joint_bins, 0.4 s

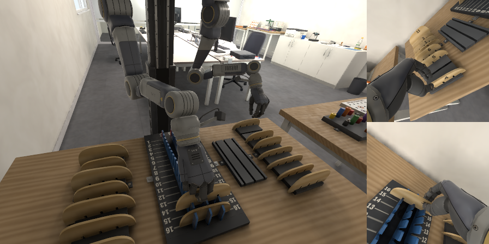R joints -14 39 -1 60 -9 -60 18, 657 -68 114, 5 4 -100, 100 -1 5, 1, tips 15 39 124, 24 55 125, 6 56 125, -10 43 56, -22 42 51. L joints 27 -9 32 108 38 -80 -59, 310 399 70, 3 0 -100, -100 3 -3, 13, tips 15 -33 124, 24 -61 125, 6 -61 125, -10 -40 66, -21 -39 60. Torso joints 688. Base. Camera 877 -217 517, -76 30 -58, 33 94 6

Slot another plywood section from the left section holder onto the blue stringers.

127 114 127 122 120 160 137 0 128 128 128 128 128 128 128 128 128 128 128 128 128 128 128 127 124 125 116 130 142 122 35 128 128 128 128 128 128 128 128 128 128 128 128 128 128 128 128 128 128 128
